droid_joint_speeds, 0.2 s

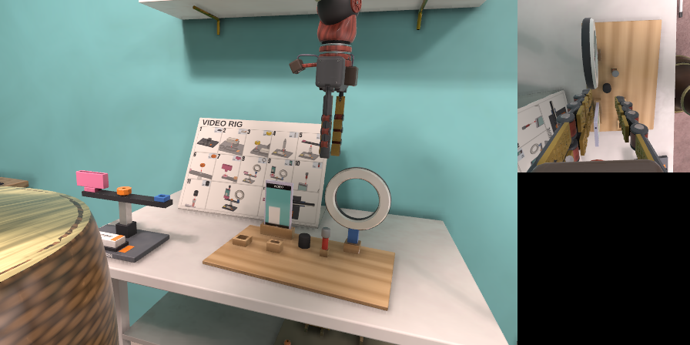R joints 30 24 25 77 0 54 67, 594 -325 1039, -1 0 -100, -99 13 1, 34. Torso joints 279. Camera -148 -388 1142, 94 27 -22, 28 -96 3

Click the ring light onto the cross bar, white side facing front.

[0.23, 0.35, -0.14, -0.40, 0.00, 0.18, -0.23, 0.75, 0.000]
